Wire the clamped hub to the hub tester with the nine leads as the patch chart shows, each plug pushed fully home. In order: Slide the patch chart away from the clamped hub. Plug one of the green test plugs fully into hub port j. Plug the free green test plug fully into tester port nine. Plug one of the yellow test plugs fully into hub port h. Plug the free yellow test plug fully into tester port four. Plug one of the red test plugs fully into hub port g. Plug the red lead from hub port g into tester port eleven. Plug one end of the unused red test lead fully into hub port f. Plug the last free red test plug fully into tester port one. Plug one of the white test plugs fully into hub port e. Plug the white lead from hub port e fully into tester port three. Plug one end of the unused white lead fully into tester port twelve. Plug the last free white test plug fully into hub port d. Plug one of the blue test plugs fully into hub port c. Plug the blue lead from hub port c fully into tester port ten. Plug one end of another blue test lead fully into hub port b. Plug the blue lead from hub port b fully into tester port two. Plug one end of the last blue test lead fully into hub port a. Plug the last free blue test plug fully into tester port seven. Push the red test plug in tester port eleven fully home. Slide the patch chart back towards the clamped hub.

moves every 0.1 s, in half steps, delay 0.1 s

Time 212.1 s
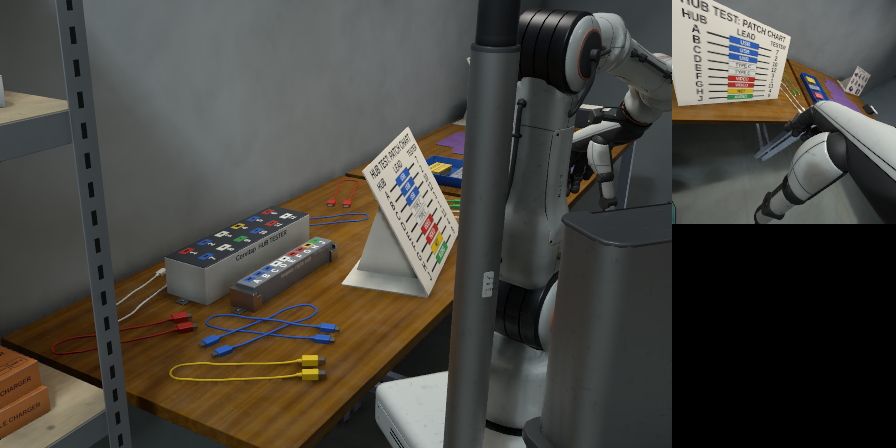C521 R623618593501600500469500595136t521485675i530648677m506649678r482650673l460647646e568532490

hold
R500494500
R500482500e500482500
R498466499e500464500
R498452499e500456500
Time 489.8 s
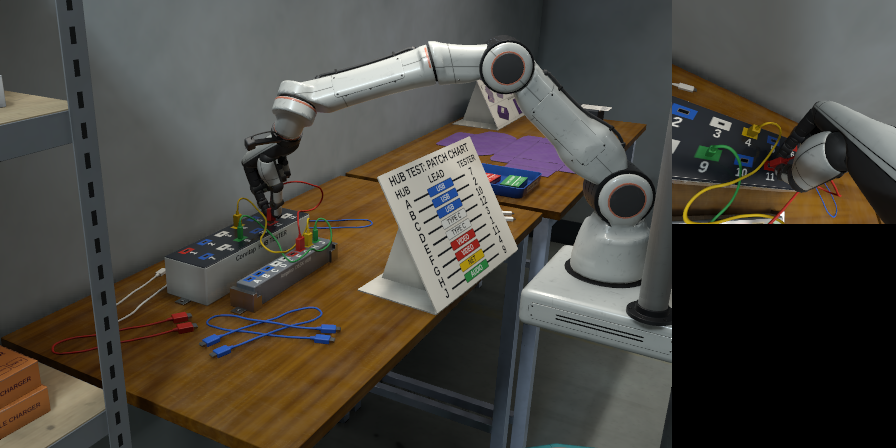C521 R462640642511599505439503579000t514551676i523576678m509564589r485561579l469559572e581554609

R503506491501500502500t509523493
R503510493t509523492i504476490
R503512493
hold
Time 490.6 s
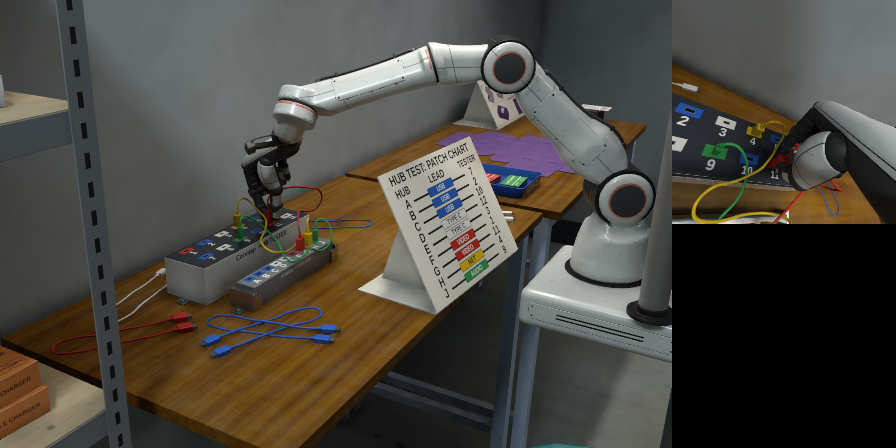C521 R462641640510599506439501579000t514554675i527577679m509564589r485561579l469559572e581554608

hold
R507504500t509524492i501474489
R510504500t509525491i501473488
R510508500503498501500
R511512502
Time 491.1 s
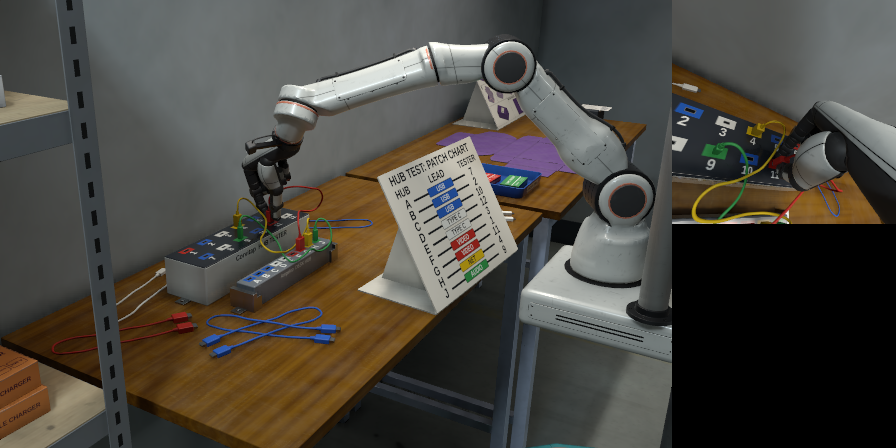C521 R462641640509599506438501579000t513553675i524577679m509564589r485561579l469559572e582553608

R510514500502500499500
R510518500
hold
R510518500501500497500
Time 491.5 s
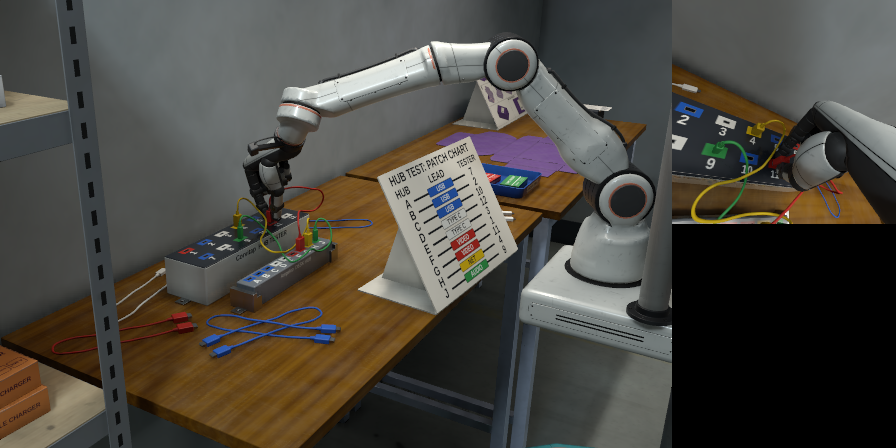C521 R462642640508599507438499579000t513554675i525577679m509564589r485561579l469559572e582553608

hold
hold
R512514499502500499500
R513514498504500499500
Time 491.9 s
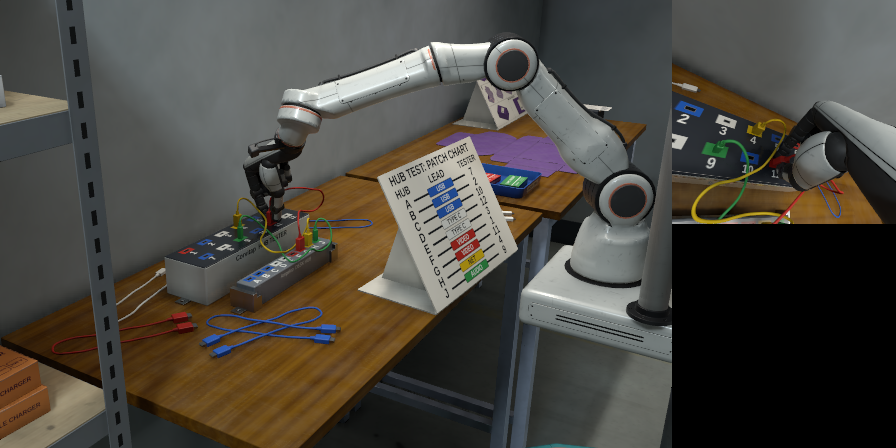C521 R462642640507599507438499579000t513553675i525577678m509564589r485561579l469559572e583552608

R512516497504500499500
hold
R512516499
hold
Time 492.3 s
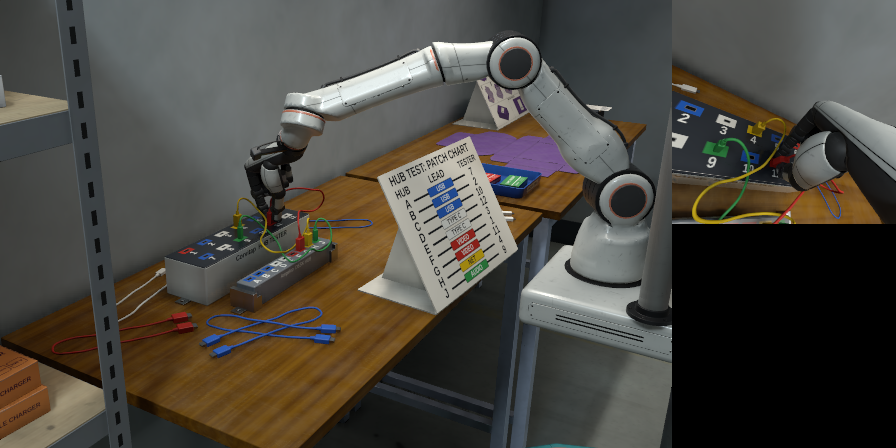C521 R463642640505599510438496579000t513554675i525577679m509564589r485561579l469559572e584551607

hold
R510512500t510523493i503475490
R508506502t510521493i502477490
R506502501t508520494i499478491
R503500498t506519494i496479492
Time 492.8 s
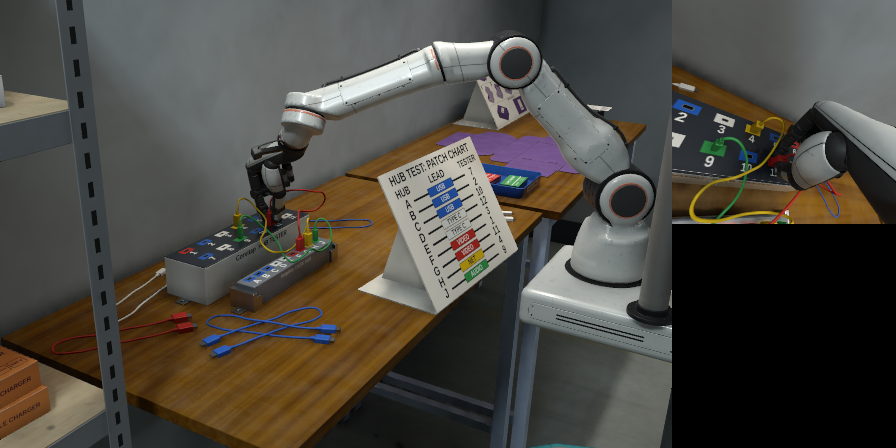C521 R463642640506599509438496579000t514553676i525577679m509564589r485561579l469559572e583552607

R508498502i502479492
R508498502
hold
Rt509519494
hold
Rt508512497i500487495m500499503r500499502l501499502
R506498501t507500499i498501498m499499508r500498505l501498504
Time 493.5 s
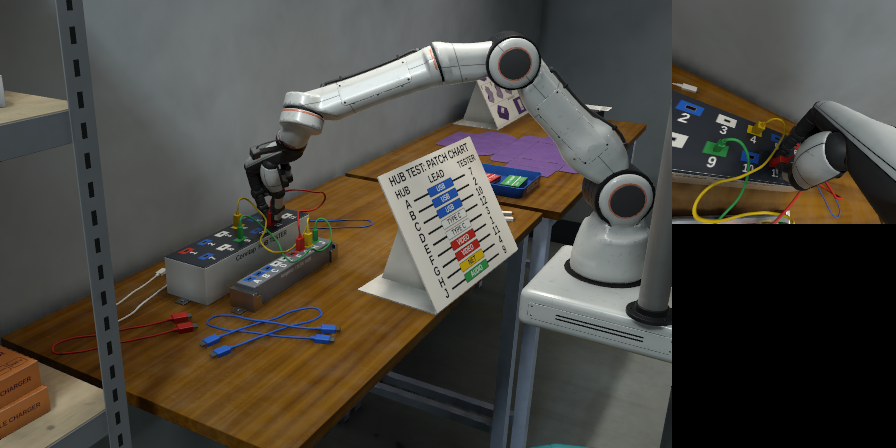C521 R463642640506599509438497579000t514553676i525577679m509564589r485561579l469559572e584552607

Rt507491501i497511499m499498514r500496511l501497510
R507498503t507490501i497512499m500499513r500498507l501498506
Rt504491501i498511500m500500510
R503496501t501497500i499505500m500501506r500500503l500500502
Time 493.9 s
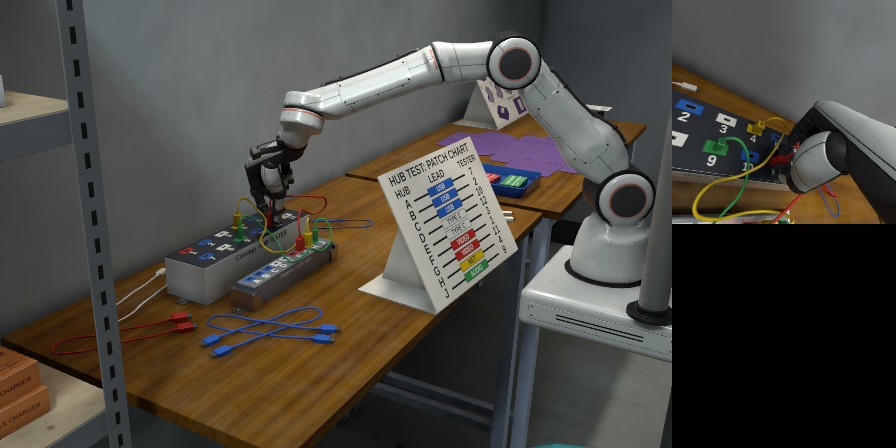C521 R463642640507599509438497579009t521544677i522588678m509562604r486558589l469556581e584552607

Ri500501500
R500494500t499501500i500499500m500500502r500500503l501500502
R499488498r500500503l501500502
R498480497
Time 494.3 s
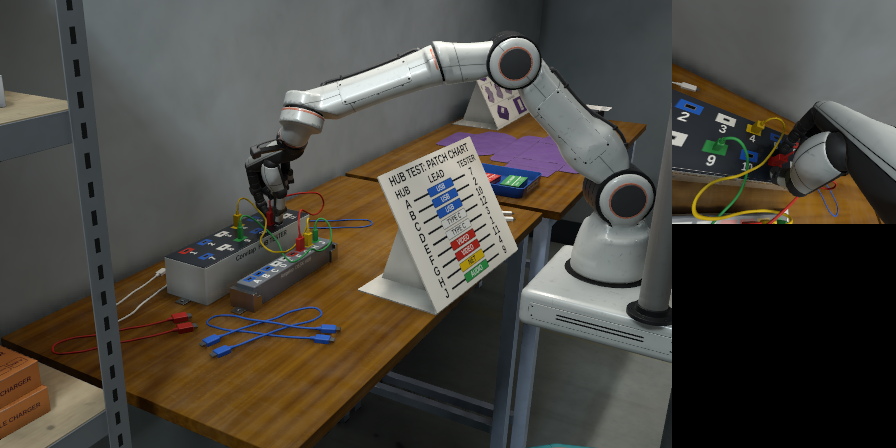C521 R463641640507599510438497579012t522543677i522591678m509562608r486558592l469556583e583552607

R494470495m499499500
R493458493m499500498
R492442491
R489430491m500500498
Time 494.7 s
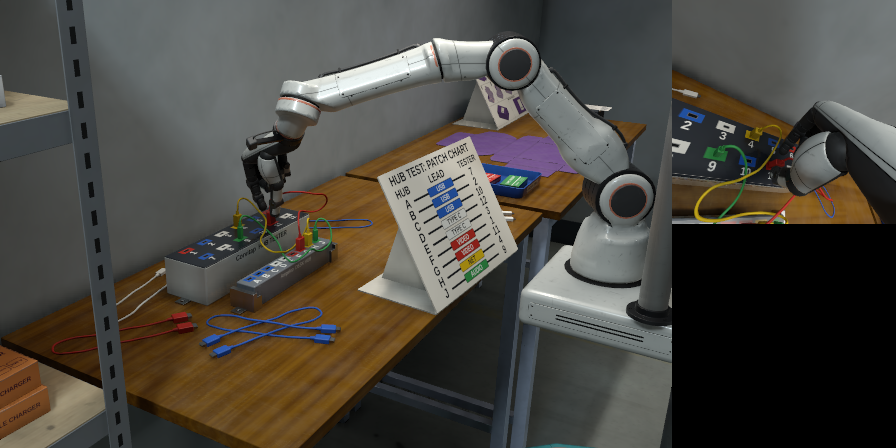C521 R461634638507599510438497579011t521543677i522590678m508562607r486558594l470556584e583552607

R490430492
R495440493
R501466497
R502486499
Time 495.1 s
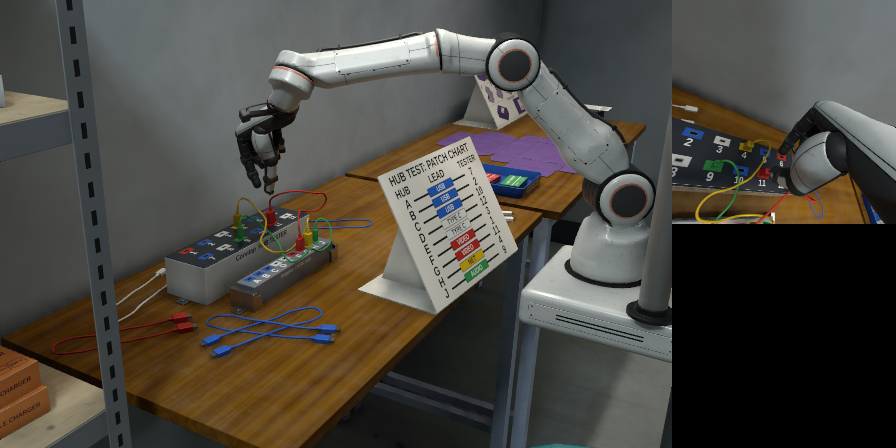C521 R459620637507599510438497579011t521543677i522589678m509562606r486558594l470556584e583552606

hold
hold
R503494501m499500499
R503480501i501500500e498484501
